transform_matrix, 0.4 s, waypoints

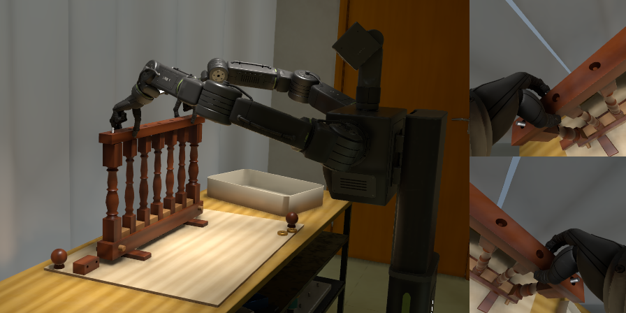R 704 -182 375, 7 0 -100, 100 1 7, 38, tips 14 12 104, 20 63 105, 6 63 105, -8 36 47, -19 35 43. L 706 174 376, 7 0 -100, -100 0 -7, 38, tips 12 -12 104, 20 -62 106, 5 -62 105, -8 -36 47, -18 -35 43. Base. Camera -290 1684 658, 39 -90 -19, -91 -40 4
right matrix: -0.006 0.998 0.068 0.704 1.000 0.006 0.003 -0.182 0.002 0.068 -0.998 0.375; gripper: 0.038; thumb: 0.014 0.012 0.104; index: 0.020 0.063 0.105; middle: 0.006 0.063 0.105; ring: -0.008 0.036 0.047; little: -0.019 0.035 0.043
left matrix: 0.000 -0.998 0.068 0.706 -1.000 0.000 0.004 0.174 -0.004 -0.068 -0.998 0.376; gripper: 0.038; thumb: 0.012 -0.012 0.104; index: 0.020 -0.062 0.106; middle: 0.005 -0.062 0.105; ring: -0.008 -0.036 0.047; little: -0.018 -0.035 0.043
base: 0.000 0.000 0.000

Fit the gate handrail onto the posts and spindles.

right matrix: -0.004 0.998 0.068 0.704 1.000 0.004 0.002 -0.181 0.002 0.068 -0.998 0.371; gripper: 0.023; thumb: 0.015 0.034 0.100; index: 0.019 0.051 0.102; middle: 0.005 0.053 0.102; little: -0.018 0.035 0.043
left matrix: 0.008 -0.998 0.068 0.706 -1.000 -0.008 0.006 0.174 -0.006 -0.068 -0.998 0.370; gripper: 0.023; thumb: 0.015 -0.034 0.100; index: 0.019 -0.051 0.103; middle: 0.005 -0.051 0.102; ring: -0.009 -0.037 0.047; little: -0.018 -0.034 0.044
